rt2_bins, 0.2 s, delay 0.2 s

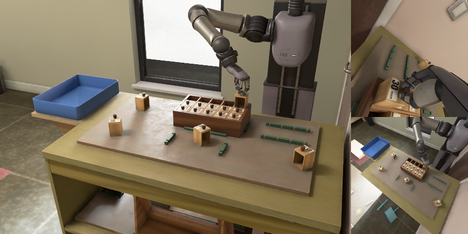R 418 -136 150, -1 2 -100, 42 91 2, 6, tips 13 30 104, 20 47 105, 5 49 105, -8 35 47. Base. Camera 1714 164 721, -81 -37 -46, -40 92 -3

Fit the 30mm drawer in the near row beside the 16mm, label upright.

0 128 128 114 128 128 128 255 128 128 128 128 128 128 128 128 128 128 128 128 128 128 128
